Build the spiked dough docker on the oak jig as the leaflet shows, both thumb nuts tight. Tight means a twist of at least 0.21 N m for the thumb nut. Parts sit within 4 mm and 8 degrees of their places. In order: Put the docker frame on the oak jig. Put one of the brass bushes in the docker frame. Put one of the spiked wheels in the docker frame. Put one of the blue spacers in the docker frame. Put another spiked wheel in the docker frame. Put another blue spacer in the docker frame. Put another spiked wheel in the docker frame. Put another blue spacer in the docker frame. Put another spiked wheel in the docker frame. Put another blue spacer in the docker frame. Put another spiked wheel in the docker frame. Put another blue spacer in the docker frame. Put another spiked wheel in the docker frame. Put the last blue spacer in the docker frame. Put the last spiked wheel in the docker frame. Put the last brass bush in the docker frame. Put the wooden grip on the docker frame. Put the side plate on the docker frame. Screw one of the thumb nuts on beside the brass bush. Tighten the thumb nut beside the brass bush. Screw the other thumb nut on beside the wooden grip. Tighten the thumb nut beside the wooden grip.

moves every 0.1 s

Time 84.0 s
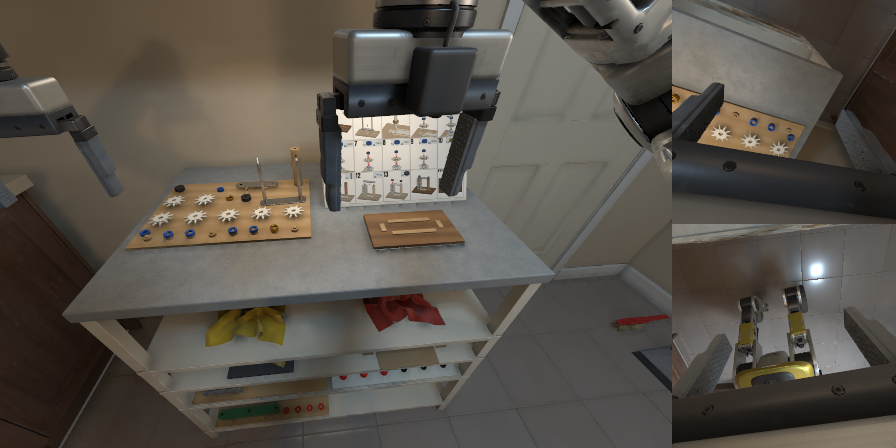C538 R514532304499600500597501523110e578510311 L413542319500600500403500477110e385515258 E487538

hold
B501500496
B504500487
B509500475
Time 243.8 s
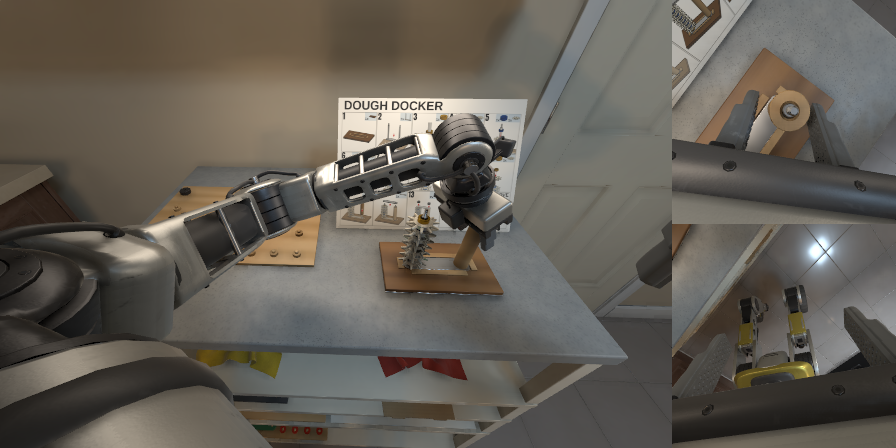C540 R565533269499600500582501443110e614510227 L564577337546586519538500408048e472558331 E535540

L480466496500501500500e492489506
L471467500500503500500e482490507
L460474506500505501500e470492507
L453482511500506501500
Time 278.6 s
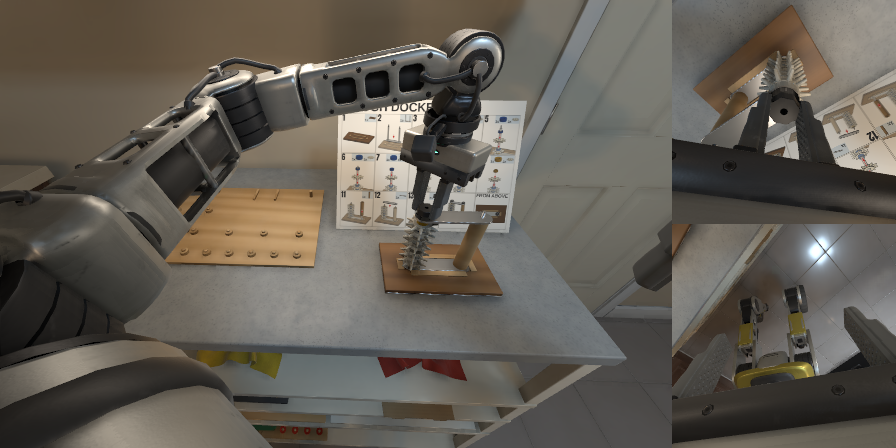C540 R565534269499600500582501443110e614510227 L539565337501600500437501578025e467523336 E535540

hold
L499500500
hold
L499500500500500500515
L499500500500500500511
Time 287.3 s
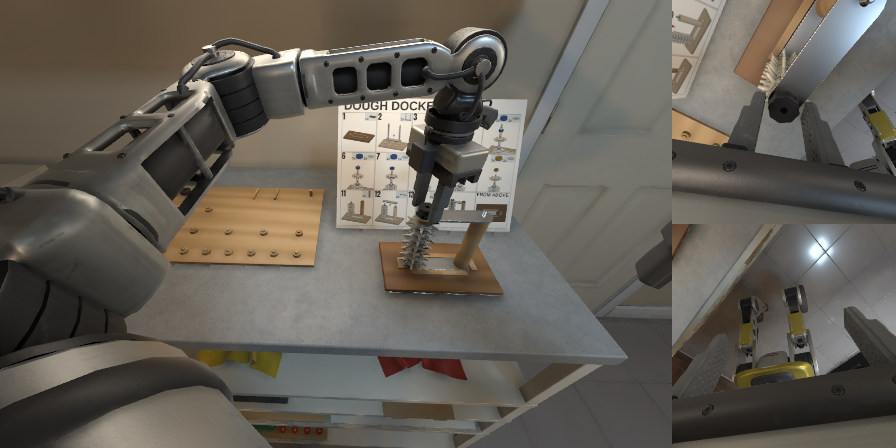C540 R565533269499600500582501443110e614510227 L538565337500600500543500410036e467518336 E535540

L500500500500449500500
L500500500500450499500
L500500500500450500500
L500500500500449500500
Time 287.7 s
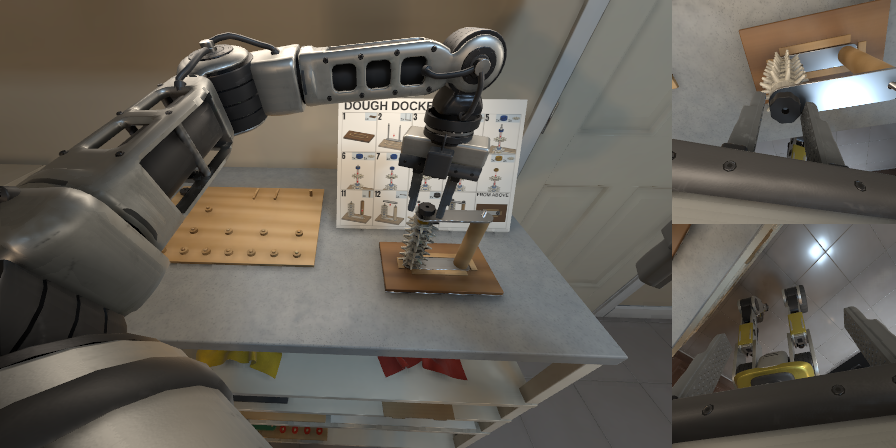C540 R565533269500600500582501443110e614510227 L538565337500600500594500466036e467517335 E535540

L500500500500449500500
L500500500500449500500
L500500500500449500500
L500500500500449500500e500494499
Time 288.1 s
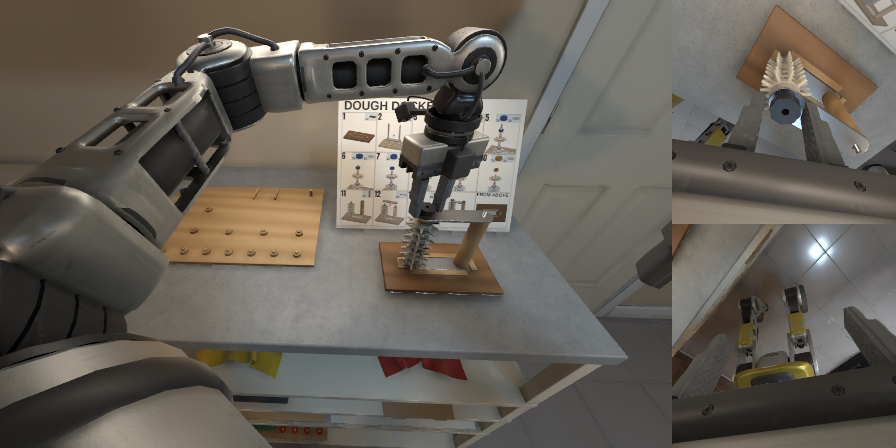C540 R565533269500600500582501443110e614510227 L538565337500600500594500534036e467516335 E535540

L500500500500463500500
L500500500500484500500
hold
hold
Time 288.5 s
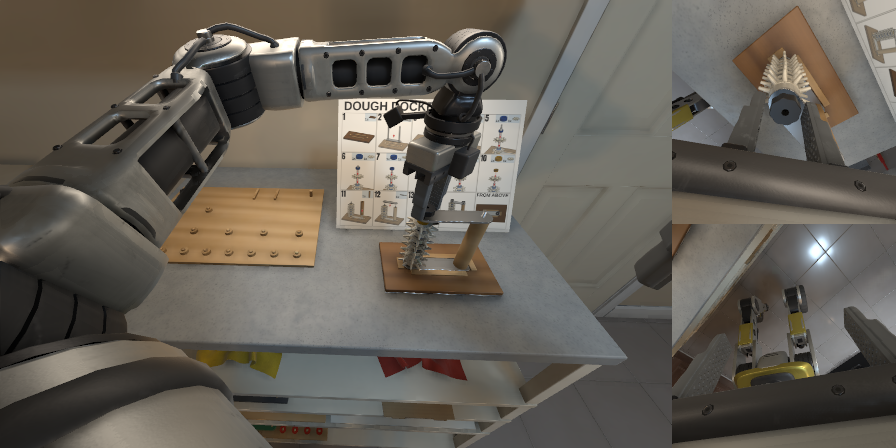C540 R565533269500600500582501443110e614510227 L538565337500600500578500563036e466515335 E535540

L500500500500500500481
hold
hold
hold
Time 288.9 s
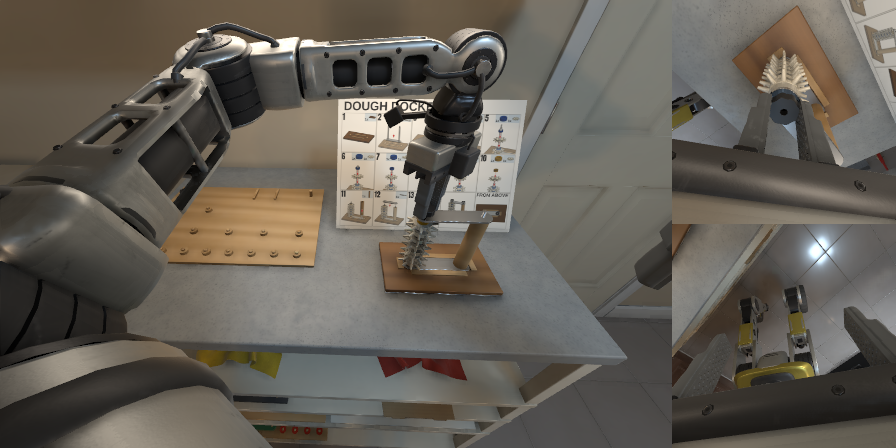C540 R565533269499600500582501443110e614510227 L538565337500600500577500563025e466515335 E535540

L500500500500505500500
L500500500500524500490
L499500500500543500500
L499500500500550500500
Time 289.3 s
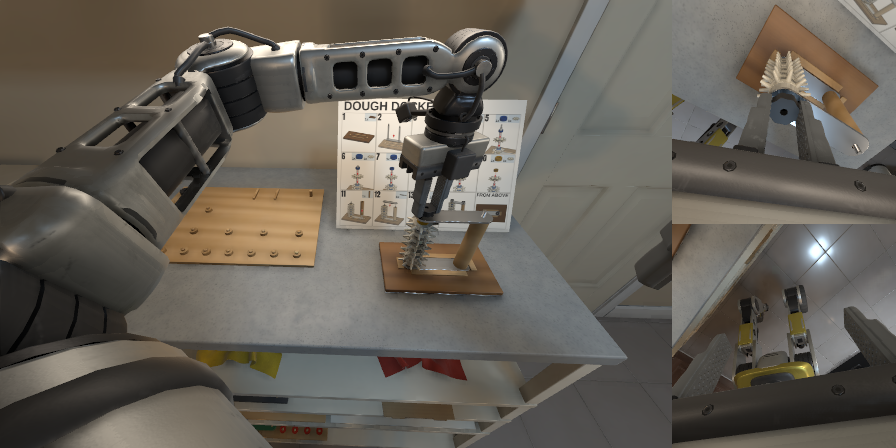C540 R565533269499600500582501443110e614510227 L538565337500600500595500533025e467516335 E535540

L499500500500551500500
L500500500500551500500
L500500500500551500500
L499500500500551500500
